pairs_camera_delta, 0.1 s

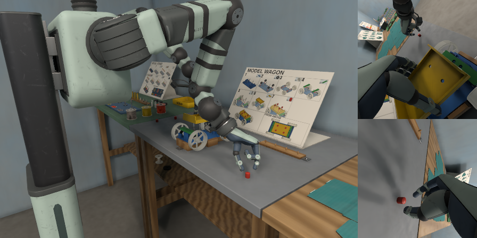R 202 138 697, 8 99 -10, 100 -8 2, 14, tips 12 21 105, 13 58 105, 6 37 62, -9 34 55. L 95 -12 955, 4 96 28, -54 -22 81, 81, tips 13 11 103, 18 -82 105, 4 -83 105, -11 -83 102. Base. Camera 374, -4 -96 -28

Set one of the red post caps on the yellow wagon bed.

R: position x=-1 y=+3 z=+2 grip=+1 thumb thumb_x=+0 thumb_y=+0 thumb_z=+0 index index_x=-1 index_y=+0 index_z=+0 middle middle_x=+0 middle_y=+0 middle_z=+0 ring ring_x=+0 ring_y=+0 ring_z=+0 | L: position x=+1 y=+3 z=-1 rotation rx=+1.4 ry=+0.7 rz=-0.8 grip=-14 thumb thumb_x=+0 thumb_y=-24 thumb_z=+4 index index_x=+0 index_y=+14 index_z=+1 middle middle_x=+0 middle_y=+7 middle_z=+0 ring ring_x=+0 ring_y=+3 ring_z=+0 | base forward=+0 left=+0 turn_left=+0.0
